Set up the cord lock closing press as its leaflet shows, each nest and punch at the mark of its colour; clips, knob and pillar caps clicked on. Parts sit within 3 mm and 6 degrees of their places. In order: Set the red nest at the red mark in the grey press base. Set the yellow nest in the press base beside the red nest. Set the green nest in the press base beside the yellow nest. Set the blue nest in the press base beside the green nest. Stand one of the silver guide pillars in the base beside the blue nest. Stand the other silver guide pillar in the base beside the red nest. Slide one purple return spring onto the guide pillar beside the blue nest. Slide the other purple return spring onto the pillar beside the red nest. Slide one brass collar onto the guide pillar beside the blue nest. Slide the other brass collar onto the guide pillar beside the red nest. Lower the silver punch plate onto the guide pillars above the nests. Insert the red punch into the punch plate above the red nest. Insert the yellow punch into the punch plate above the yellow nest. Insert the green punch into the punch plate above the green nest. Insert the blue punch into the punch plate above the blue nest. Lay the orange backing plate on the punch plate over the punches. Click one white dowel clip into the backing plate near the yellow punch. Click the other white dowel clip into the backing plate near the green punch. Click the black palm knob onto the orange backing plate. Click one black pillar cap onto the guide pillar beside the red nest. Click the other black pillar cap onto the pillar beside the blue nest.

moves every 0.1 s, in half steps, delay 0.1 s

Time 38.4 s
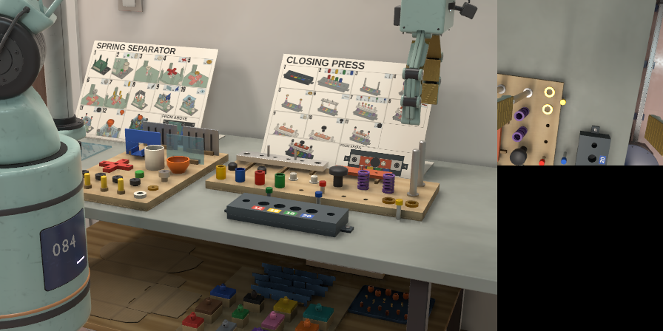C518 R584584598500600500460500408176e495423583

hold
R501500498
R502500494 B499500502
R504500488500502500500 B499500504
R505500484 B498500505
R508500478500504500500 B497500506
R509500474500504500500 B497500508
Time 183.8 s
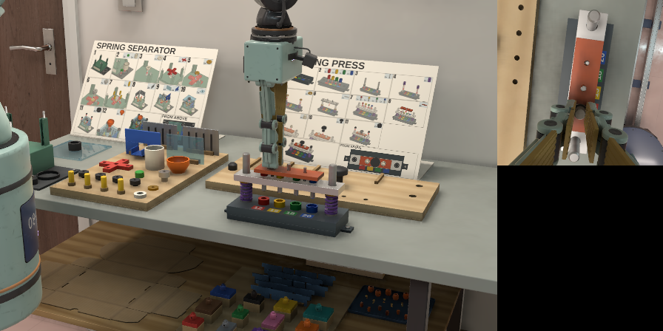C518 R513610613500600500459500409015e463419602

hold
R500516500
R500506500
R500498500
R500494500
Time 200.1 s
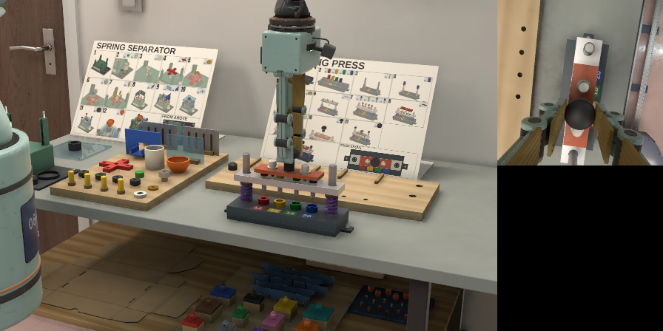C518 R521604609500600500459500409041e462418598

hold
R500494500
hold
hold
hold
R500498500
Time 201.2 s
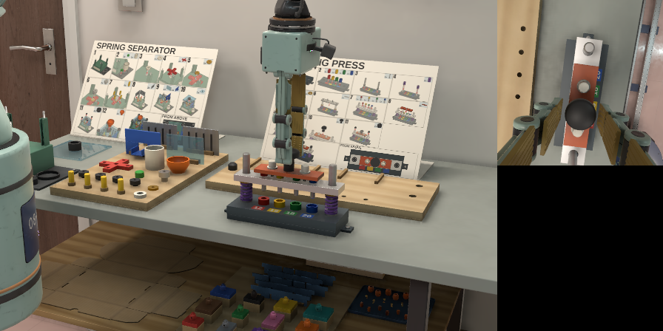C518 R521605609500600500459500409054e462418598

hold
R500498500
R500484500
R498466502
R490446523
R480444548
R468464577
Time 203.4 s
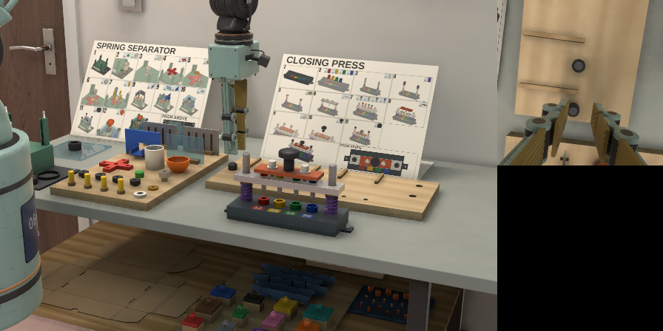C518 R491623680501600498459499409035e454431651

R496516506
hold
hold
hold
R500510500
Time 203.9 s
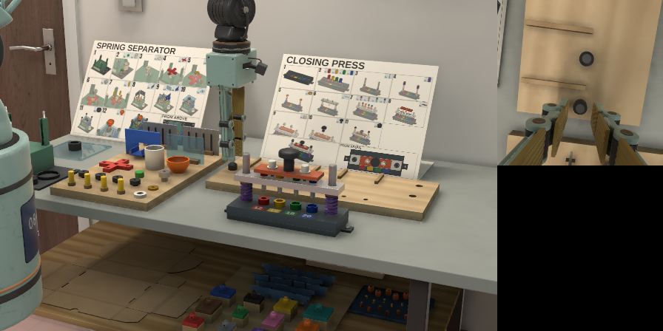C518 R491626681501600500459500409035e455433652

R500520500
R502528500
R500526498
R500520500
R500512500
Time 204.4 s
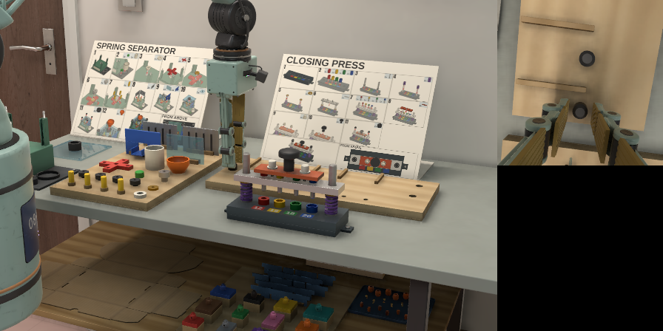C518 R491632681500600500459500409035e458437655

R500506500
hold
R500500500500500500478
hold
hold
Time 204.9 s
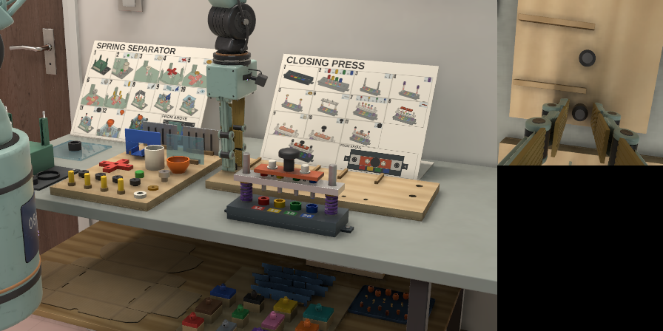C518 R491633681500600500459500409028e459437655

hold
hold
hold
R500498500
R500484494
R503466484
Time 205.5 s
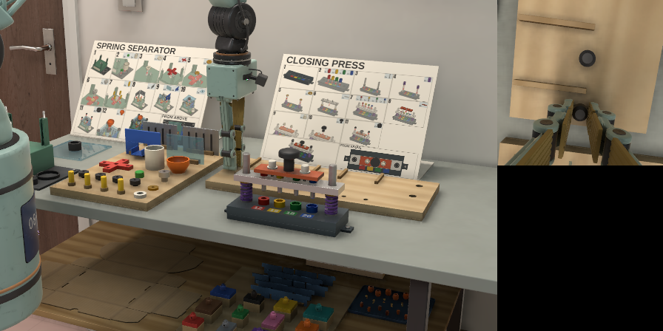C518 R491632681500600500459500409022e458436654

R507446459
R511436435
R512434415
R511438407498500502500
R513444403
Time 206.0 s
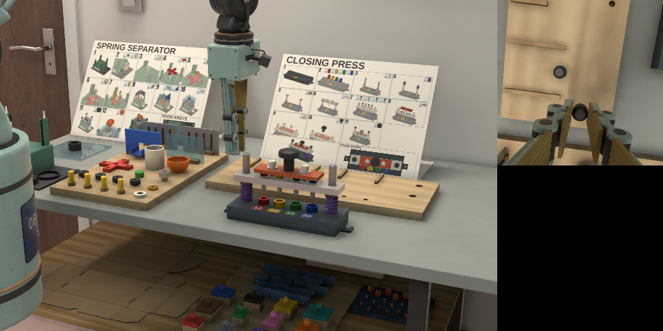C518 R493616663501600502460502409023e453423636

R514446399
R514450397
R514454397
R516460396
R514464397
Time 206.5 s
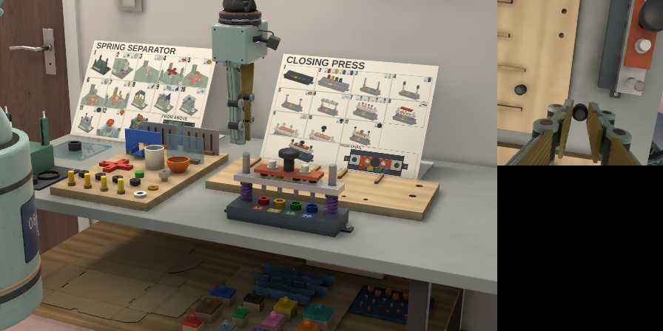C518 R497603636500600502460502409022e448412614

R513476407
R512488425
R508504449
R504512472
R501512490
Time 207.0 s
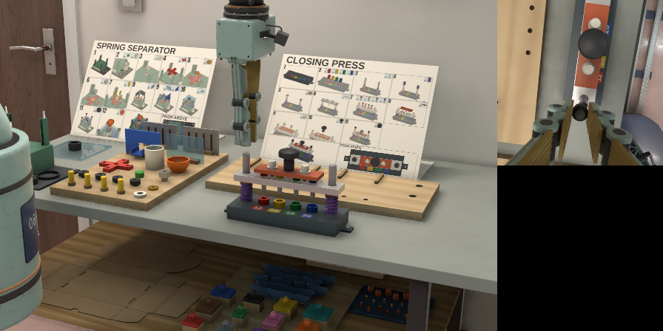C518 R499600619500600501459501409022e448410604

hold
hold
hold
R502508500
R502514500
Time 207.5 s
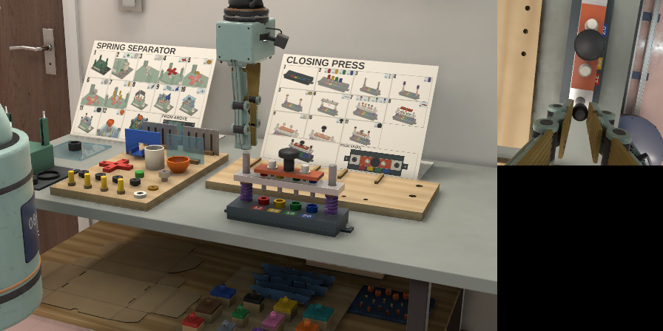C518 R499601619500600500459500409022e449411604

R502518500
R500516500
R500514500
R500514500
R500514500
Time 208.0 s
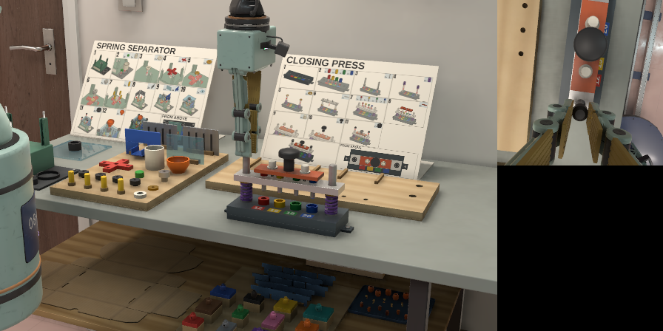C518 R499606619500600500459500409022e453413605

R500516500
R500518500
R500522500
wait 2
R500512500
R500504500
R500498500
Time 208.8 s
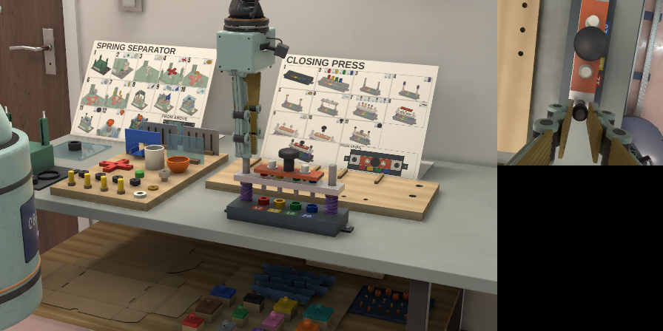C518 R499606619500600500459500409022e453413605

R500494500
hold
hold
R500498500
R500502500500500500511
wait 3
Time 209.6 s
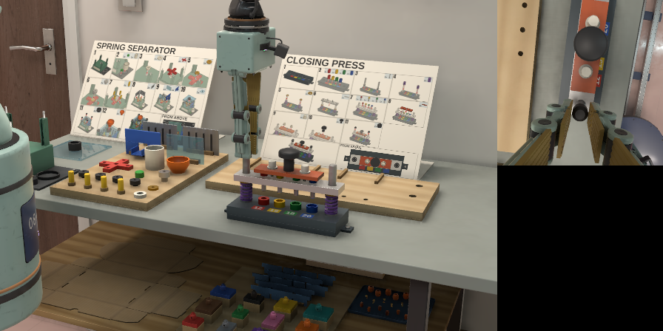C518 R499606619500600500459500409033e453413605

R500498500
R500484500
R500466506
R504454532
R511456563500500500503
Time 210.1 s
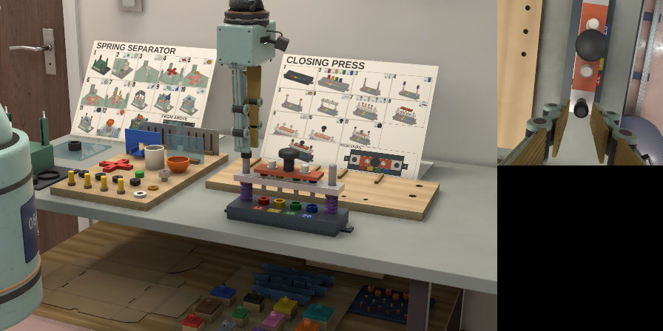C518 R500600621500600500459501409033e448410605

R515484589
R516512601
R518538605
R518548601
R515556597
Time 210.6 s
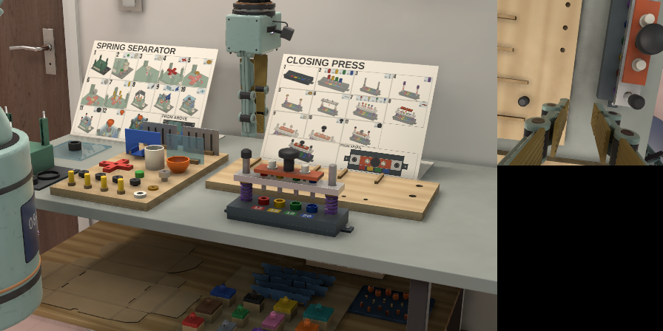C518 R504603646500600498459498409036e451416622

R515560597
R515564591
R514568583
R511566567
R508556552
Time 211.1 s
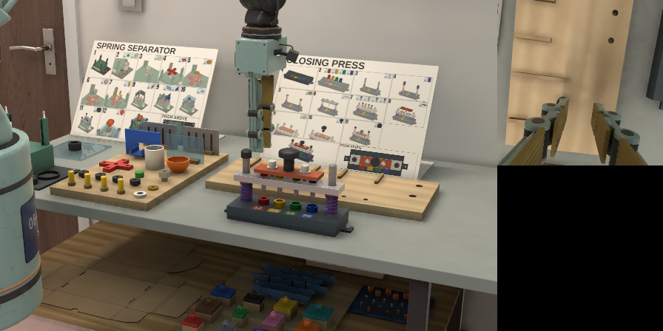C518 R508619669499600498459498409036e461431640

R504542532
R501530516
R500518504
hold
hold
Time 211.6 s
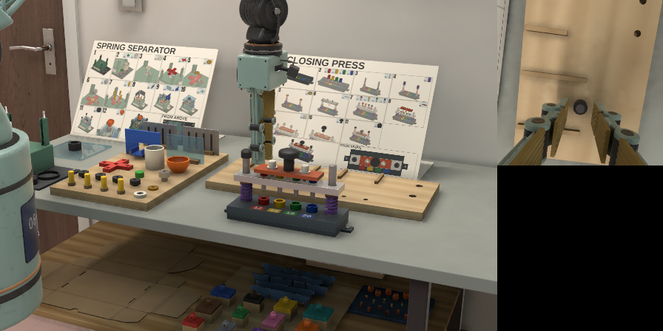C518 R509626673500600500459500409036e465436645

hold
R500510500
R500520500
R500526500
R500526500
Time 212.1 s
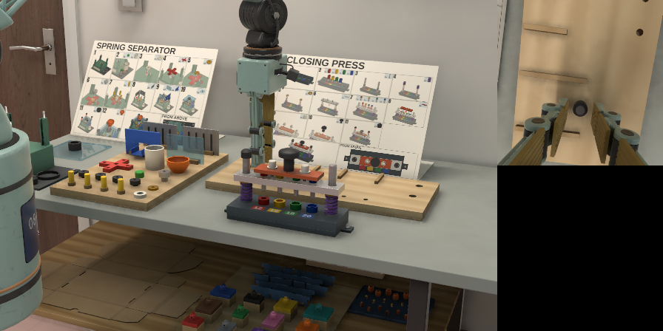C518 R508630673500600500459500409036e466438646

R500520500
R500514500
hold
hold
hold
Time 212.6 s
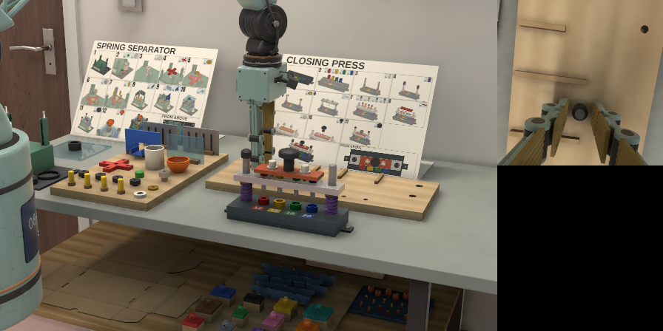C518 R508633673500600500459500409036e468440647

R500500500500500500477
hold
hold
hold
hold
hold
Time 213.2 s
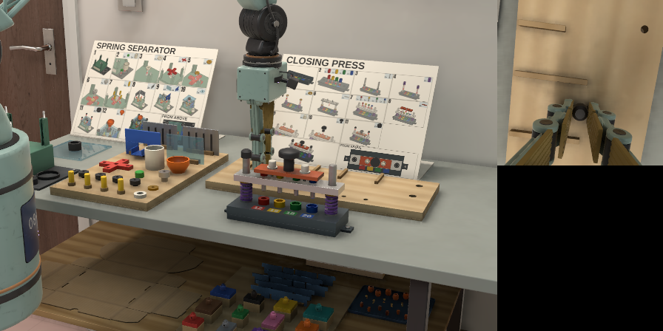C518 R508633673500600500459500409022e468440647

R502492498
R505478492
R512462475
R522450452
R531446433
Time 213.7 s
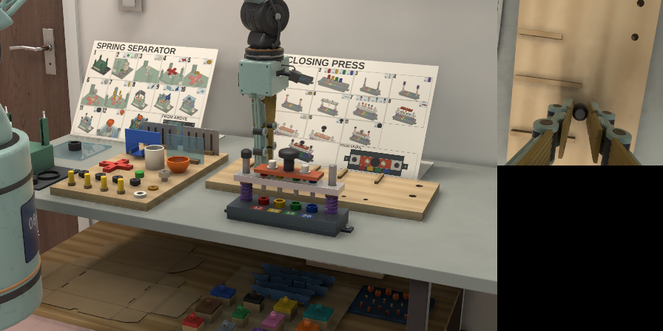C518 R511626668501600500460501409022e466435641

R536448421
R540452415
R541454411
R541456411
R543458410
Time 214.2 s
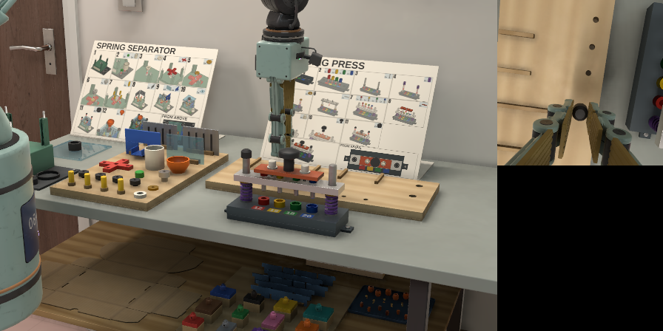C518 R521613646500600502460502409022e466426621

R543462408
R543466408
R543466408
R543468406
R543472406
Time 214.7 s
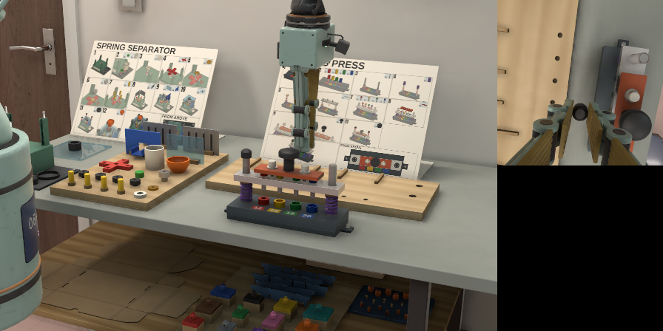C518 R532603621500600502460501409022e466422604

R543478408
R540484417
R535492429
R524502448
R516512471
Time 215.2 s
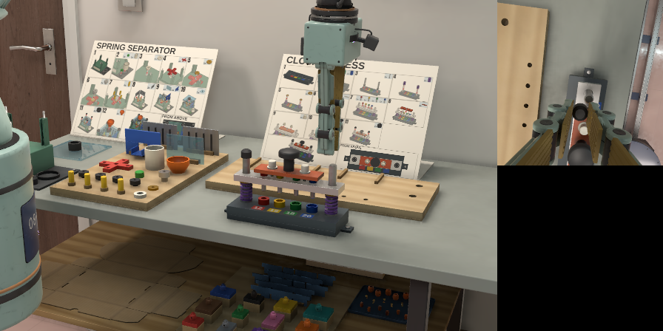C518 R542599601500600502459501409022e469423592

R507514487
R502508496
hold
hold
R500506500
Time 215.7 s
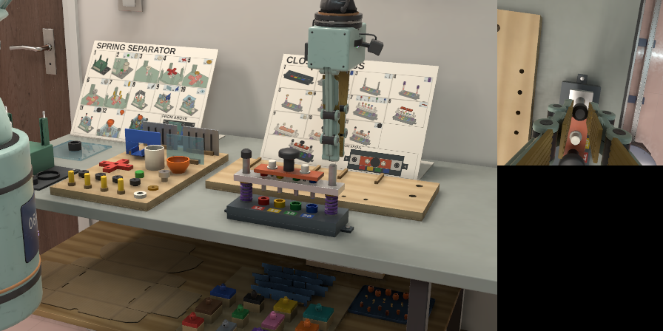C518 R543601599500600500460500409022e470423592

R500512500
R500518500
R500516500
R500516500
R500514500
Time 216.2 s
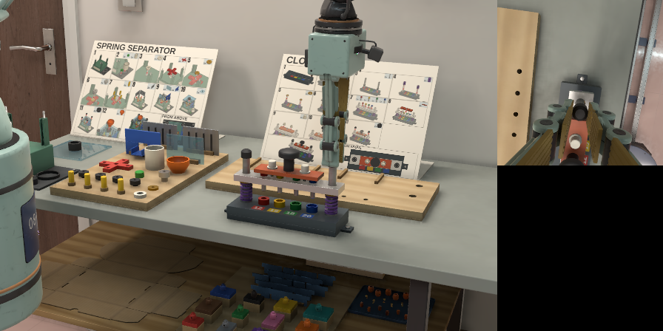C518 R543605599500600500459500409022e472426592

R500516500
R500516500
R500520500
R500522500
hold
hold
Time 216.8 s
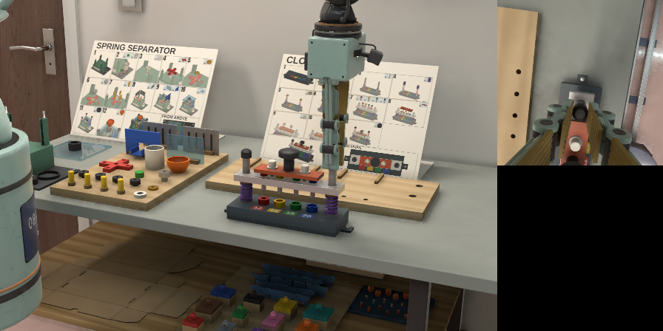C518 R543606599500600500459500409022e473426592

R500514500
R500504500
R500498500
R500494500
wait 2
R500498500
R500502500500500500511
hold
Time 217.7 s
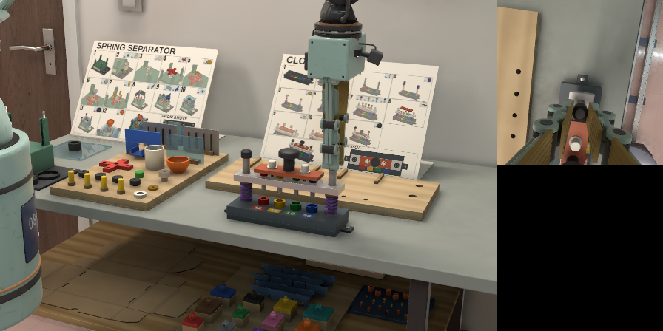C518 R543606599500600500459500409022e473426592

hold
hold
R500498500
R500488500
R500472500500500500540
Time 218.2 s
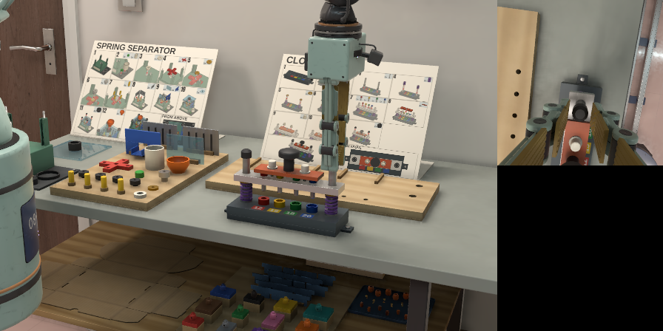C518 R543606599500600500459500409033e472426592

R500450500500500500540
R500434500500500500540
R498428500500500500540
R500432500500500502531
R500444500
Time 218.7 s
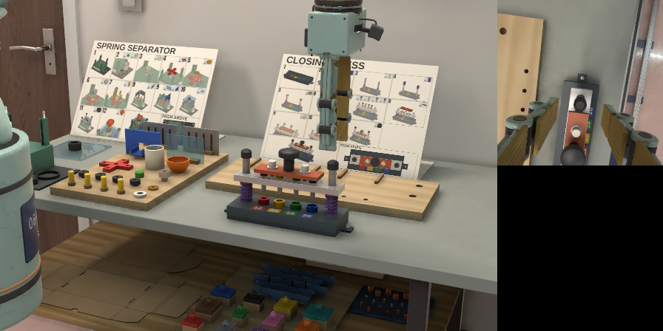C518 R542591599501600500459501409080e462418591

R502454500
R500470500
R500480500
hold
hold
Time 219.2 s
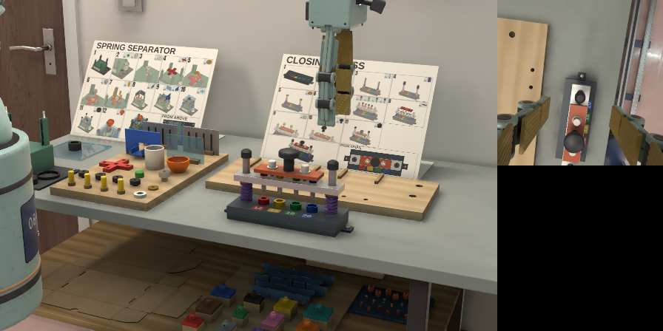C518 R543581599500600500459500409090e458415590

hold
R500500500
hold
hold
hold
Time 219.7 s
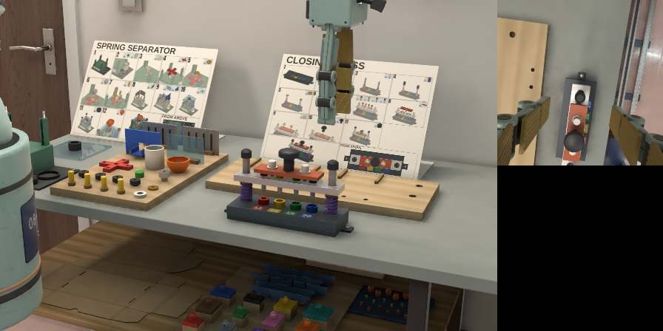C518 R543581599500600500459500409090e458415590

hold
hold
hold
hold
hold
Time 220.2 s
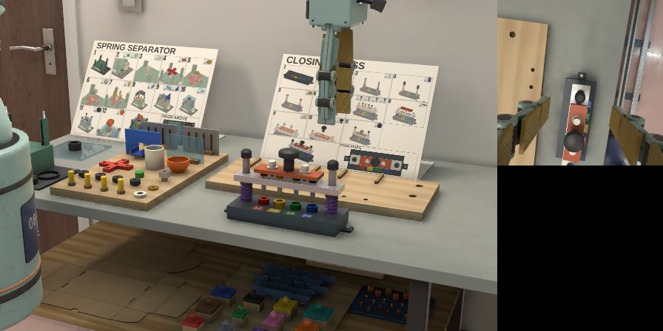C518 R543581599500600500459500409090e458415590

done
